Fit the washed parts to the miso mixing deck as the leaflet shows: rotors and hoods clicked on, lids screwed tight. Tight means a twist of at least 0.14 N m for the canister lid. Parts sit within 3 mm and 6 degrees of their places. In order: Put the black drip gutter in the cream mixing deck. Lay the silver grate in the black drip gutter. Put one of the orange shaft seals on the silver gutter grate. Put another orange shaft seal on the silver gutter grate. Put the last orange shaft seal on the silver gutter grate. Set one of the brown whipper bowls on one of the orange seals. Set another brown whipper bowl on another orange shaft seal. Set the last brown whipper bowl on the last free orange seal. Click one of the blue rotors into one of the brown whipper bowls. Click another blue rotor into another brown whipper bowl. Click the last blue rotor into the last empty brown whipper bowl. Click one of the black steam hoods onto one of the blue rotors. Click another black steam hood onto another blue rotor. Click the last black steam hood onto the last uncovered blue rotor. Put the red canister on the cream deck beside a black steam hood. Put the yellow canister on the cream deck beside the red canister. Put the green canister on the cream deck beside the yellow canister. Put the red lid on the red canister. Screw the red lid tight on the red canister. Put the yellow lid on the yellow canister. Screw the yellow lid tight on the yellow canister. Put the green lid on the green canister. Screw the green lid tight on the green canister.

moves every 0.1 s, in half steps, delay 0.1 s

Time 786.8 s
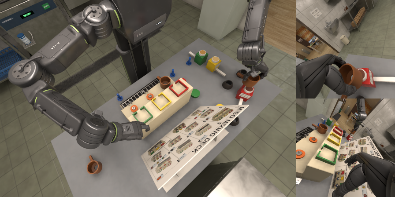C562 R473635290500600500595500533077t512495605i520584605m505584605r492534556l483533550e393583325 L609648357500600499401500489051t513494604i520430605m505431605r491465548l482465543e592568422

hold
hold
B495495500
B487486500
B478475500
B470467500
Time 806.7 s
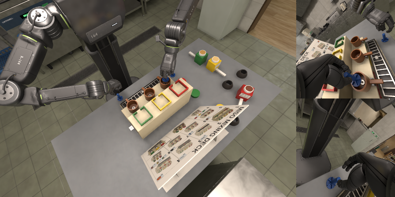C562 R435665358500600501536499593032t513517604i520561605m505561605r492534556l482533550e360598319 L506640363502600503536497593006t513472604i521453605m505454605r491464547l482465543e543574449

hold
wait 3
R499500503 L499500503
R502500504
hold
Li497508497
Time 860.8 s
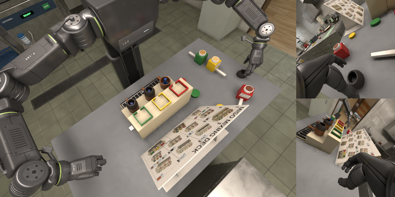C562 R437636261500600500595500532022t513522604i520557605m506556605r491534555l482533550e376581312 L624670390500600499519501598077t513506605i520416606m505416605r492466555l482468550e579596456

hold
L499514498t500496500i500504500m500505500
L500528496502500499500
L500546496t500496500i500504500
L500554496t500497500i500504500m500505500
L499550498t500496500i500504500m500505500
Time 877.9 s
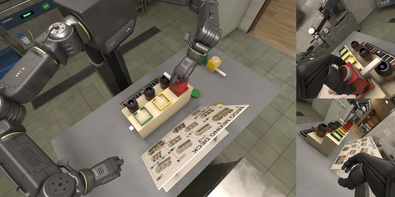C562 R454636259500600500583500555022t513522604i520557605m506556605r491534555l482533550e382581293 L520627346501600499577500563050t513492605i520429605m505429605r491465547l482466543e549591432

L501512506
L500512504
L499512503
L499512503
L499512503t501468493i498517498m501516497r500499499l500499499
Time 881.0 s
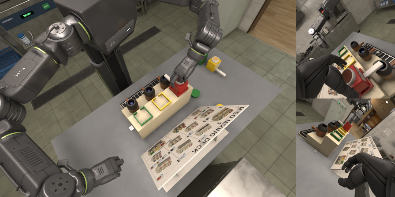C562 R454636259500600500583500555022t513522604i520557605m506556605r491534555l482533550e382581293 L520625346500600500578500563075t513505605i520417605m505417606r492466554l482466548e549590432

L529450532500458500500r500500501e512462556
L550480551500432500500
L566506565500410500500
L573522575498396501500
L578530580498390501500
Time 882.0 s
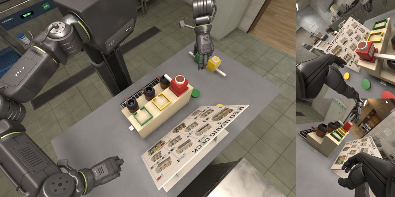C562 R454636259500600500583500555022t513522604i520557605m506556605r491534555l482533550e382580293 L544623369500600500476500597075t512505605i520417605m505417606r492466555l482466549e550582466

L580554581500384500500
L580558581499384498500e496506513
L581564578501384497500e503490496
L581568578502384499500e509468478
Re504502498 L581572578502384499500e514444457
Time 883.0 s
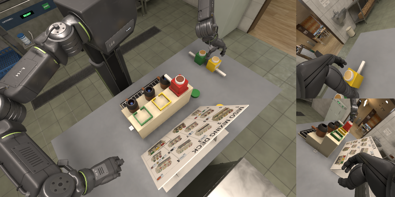C562 R454636259500600500583500555022t513522604i520557605m506556605r491534555l482533550e382581293 L577651400499600498405498470075t512505605i520417605m505417606r492466555l482466549e550573462

L533530535503452496500e505496460
L516516519
L506506508502490499500
hold
hold
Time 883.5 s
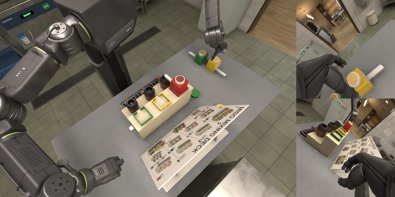C562 R454636259500600500583500555022t513522604i520557605m506556605r491534555l482533550e382581293 L584658407500600499420500439075t512505605i520417605m505417606r492466555l482466549e551572455

hold
L498514501t500498500i500502500m500502500l501501501
L496532502t500495500i500505500m500504500
L495552503500498500500
L496562502t500496500i500504500m500504500
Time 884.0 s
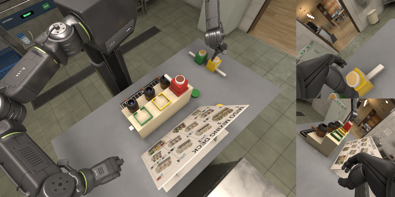C562 R454636259500600500583500555022t513522604i520557605m506556605r491534555l482533550e382581293 L584660407500600500421500439071t513503605i520419606m505419606r492466555l482467550e552573454

L496558502t500496500i500504500m500504500
L498546501t500496500i500504500m500504500
L497526504t500496500i500504500m500504500
Lt500496500i500504500m500505500
Lt500496500i500504500m500505500
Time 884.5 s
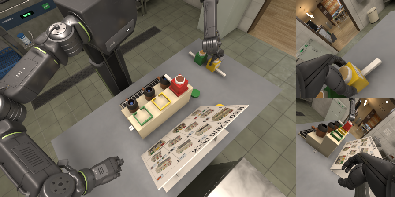C562 R454636259500600500583500555022t513522604i520557605m506556605r491534555l482533550e382581293 L583671407500600500421500438058t513496605i520426605m505425606r492466555l482467550e552580451

L499500503t500496500i500504500m500505500
Lt500500499i499500500m500501500
Lt500489500i499505500m500505499r500500499l500500499
Lt501477497i499511499m500510497r500500497l500500498
Lt502469494i499515498m500515496
L500490500l501500498
L499476498500502500500t502469493i499517498m500517496r500500498l501500498
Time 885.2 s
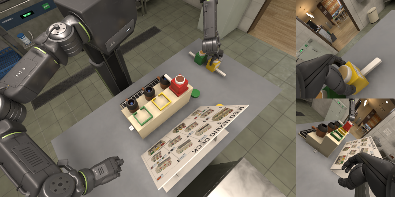C562 R454636259500600500583500555022t513522604i520557605m506556605r491534555l482533550e382581293 L583671407500600500421500438051t513492604i520429605m505429605r492466553l482467548e552580451

Re504500498 L498456487500508500500r500500498e500472500
L496438469500520500500r500500498l500500498e499458494
L492416439500536500500t502469493r500500498l500500498e498450487
L488396412500554500500e496446484
L482382393500568500500r500500498l500500498e494440479
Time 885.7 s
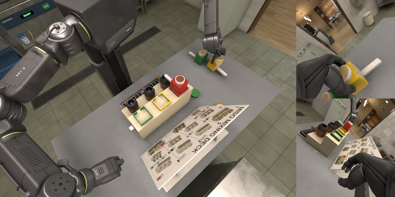C562 R454636259500600500583500555022t513522604i520557605m506556605r491534555l482533550e382581293 L583662403500600500416500446050t513492604i520429605m505429605r492466550l483467546e552574451

L475374383500576500500e491436478
L469374379500582500500e488434477
L462376378499586498500e487438478
L455380377499592498500r500499499l500499499e485442479
L444384378500598500500e485448479
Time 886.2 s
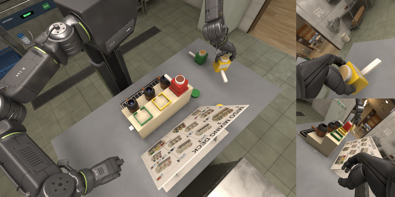C562 R454636259500600500583500555022t513522604i520557605m506556605r491534555l482533550e382581293 L578638378500600501400500497050t513492604i520429605m505429605r492466548l482467544e550561447

L433390379498604501500e486458476
L421396381498610501500e487464478
L407408385498614501500m499516497r499499499l500499500e488474470
L395420393498618501500e491486464
L384434401498618501500e496500460
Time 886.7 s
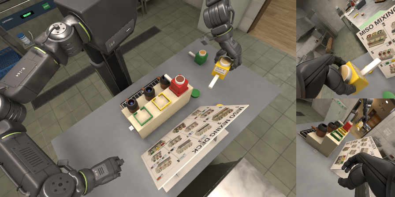C562 R454636259500600500583500555022t513522604i520557605m506556605r491534555l482533550e382581293 L564616353500600502424499565050t512492604i520429605m505429605r492465547l482466543e547552442

L374448413496620502500e499516453
L362462426496620502500e502532445
L351476438496620502500e501544435
L341488450497620504500e496550426
L331502461499618503500
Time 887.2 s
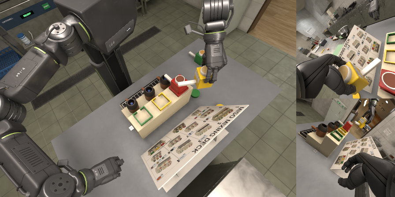C562 R454636259500600500583500555022t513522604i520557605m506556605r491534555l482533550e382581293 L538606335502600502499498600050t513492604i520429605m505429605r491464547l482465543e546554432

L332514472499612503500
L338528485499602503500
L368542494500580504500
L406560500500556504500e483556444
L445570503500532504500e490548467
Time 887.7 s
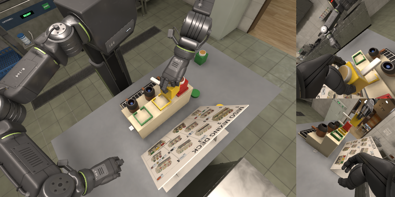C562 R454636259500600500583500555022t513522604i520557605m506556605r491534555l482533550e381581293 L506610328503600500568498573050t513492604i520429605m505429605r491464547l482465543e543565415

L475576504
L491568504
L496554504
L497536504
hold
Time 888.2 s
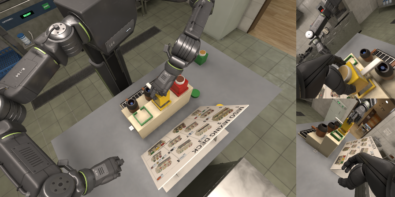C562 R454636259500600500583500555022t513522604i520557605m506556605r491534555l482533550e381581293 L499624328501600500578499563050t513492604i520429605m505429605r491464547l482465543e542574411

L499506503
hold
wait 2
L500498504
L504502504497498499500
L505504506
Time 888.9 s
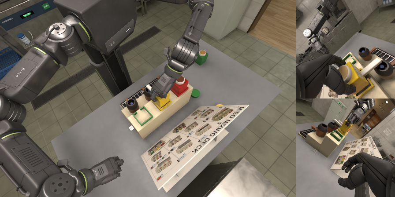C562 R454636259500600500583500555022t513522604i520557605m506556605r491534555l482533550e381581293 L499627328501600500578499563050t513492604i520429605m505429605r491464547l482465543e542575411

L504508504497498499500
L503510505
L500512504
L499512503
L499514503
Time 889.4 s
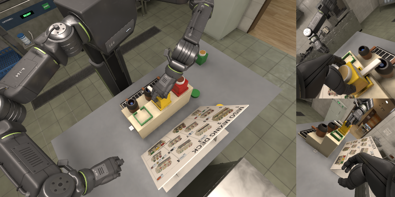C562 R454636259500600500583500555022t513522604i520557605m506556605r491534555l482533550e381581293 L500629328501600499577500564050t513492604i520429605m505429605r491464547l482465543e543576412

L499516503
L501496502
hold
hold
hold
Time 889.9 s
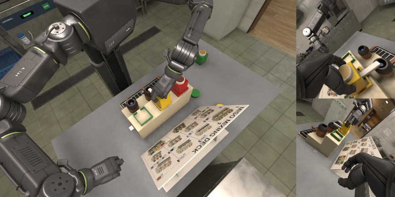C562 R454636259500600500583500555022t513522604i520557605m506556605r491534555l482533550e382581293 L499629328501600499577500564050t513492604i520430605m505430605r491464547l482465543e543577411

hold
hold
L498492505
L498486505
L498482505
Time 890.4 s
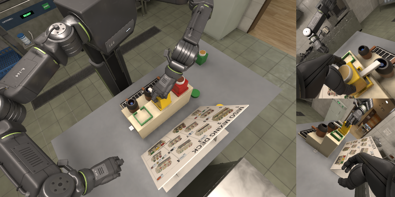C562 R454636259500600500583500555022t513522604i520557605m506556605r491534555l482533550e382581293 L499629328501600499577500564050t512492604i520430605m505430605r491464547l482465543e543577411

L497482504
hold
L499492503
hold
hold
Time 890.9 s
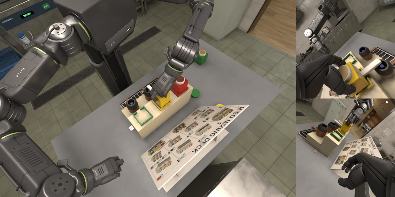C562 R454636259500600500583500555022t513522604i520557605m506556605r491534555l482533550e381581293 L499627329501600499577500564050t512492604i520430605m505430605r491464547l482465543e543576412

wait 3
L500496504
hold
hold
L500500504
L499502503500498500500
L499506503
L499508503
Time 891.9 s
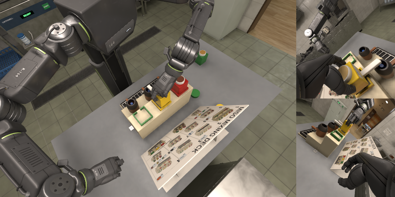C562 R454636259500600500583500555022t513522604i520557605m506556605r491534555l482533550e381581293 L499627329501600499577500564050t512492604i520430605m505430605r491464547l482465543e543576412

L499512503499498498500
L499512503
L499512503
L499512503500500500500
L499496503
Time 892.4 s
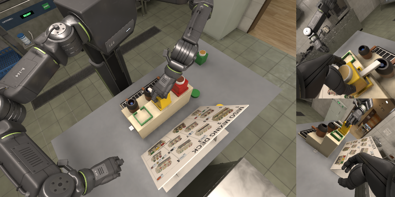C562 R454636259500600500583500555022t513522604i520557605m506556605r491534555l482533550e381581293 L499629329502600499576499565050t512492604i520430605m505430605r491464547l482465543e543577412

L501494502
hold
hold
hold
hold
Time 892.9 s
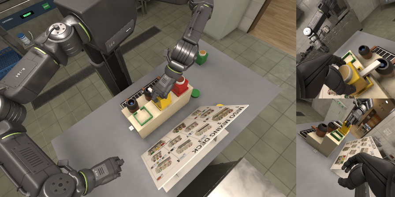C562 R454636259500600500583500555022t513522604i520557605m506556605r491534555l482533550e382581293 L499629328502600499576499565050t512492604i520430605m505430605r491464547l482465543e543577412

hold
hold
L500500504
hold
hold
hold
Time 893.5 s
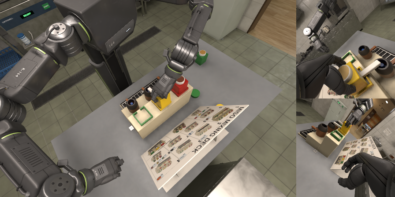C562 R454636259500600500583500555022t513522604i520557605m506556605r491534555l482533550e381581293 L499629329502600499576499565050t512492604i520430605m505430605r491464547l482465543e543577412

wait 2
L499496503
hold
L500496504
L501494506
L501496506
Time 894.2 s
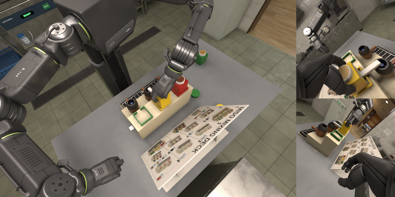C562 R454636259500600500583500555022t513522604i520557605m506556605r491534555l482533550e382581293 L499629329502600499576499565050t512492604i520430605m505430605r491464547l482465543e543577412

L500498504
L500500504
L499502503
hold
L501504502
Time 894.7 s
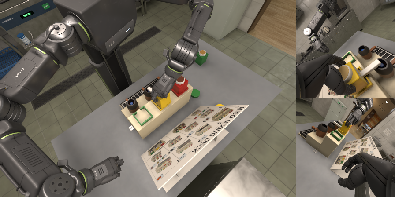C562 R454636259500600500583500555022t513522604i520557605m506556605r491534555l482533550e381581293 L499629329502600499576500565050t512492604i520430605m505429605r491464547l482465543e543577412

hold
L501504502
L499502503
hold
L501500502
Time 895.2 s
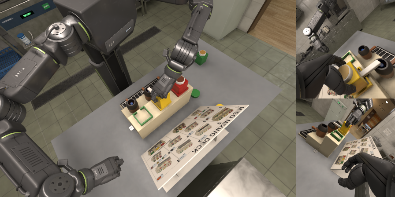C562 R454636259500600500583500555022t513522604i520557605m506556605r491534555l482533550e382581293 L499629329502600499576499565050t513492604i520430605m505430605r491464547l482465543e543577412

hold
L499500503
hold
L500500504
hold
